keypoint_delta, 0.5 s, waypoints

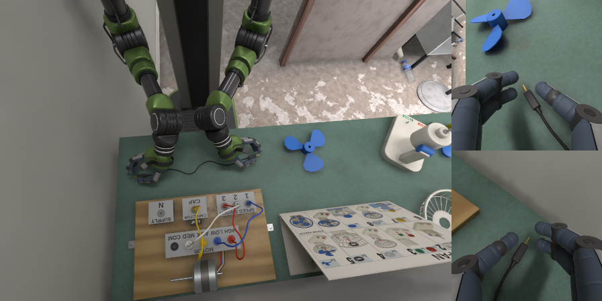R -256 728 167, -73 60 -33, -62 -37 69, 20, tips 0 -19 145, 12 18 147, -12 18 147. L 150 729 248, 80 60 2, -26 38 -89, 21, tips 0 19 146, 12 -18 146, -12 -19 146. Base. Camera 776, 6 94 34, 100 -6 0

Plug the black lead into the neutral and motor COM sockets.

R508530516517503481504499480t500501500i500500500m500500500 L491532511497498484501501474t500500500i500500500m500500500 B500500500
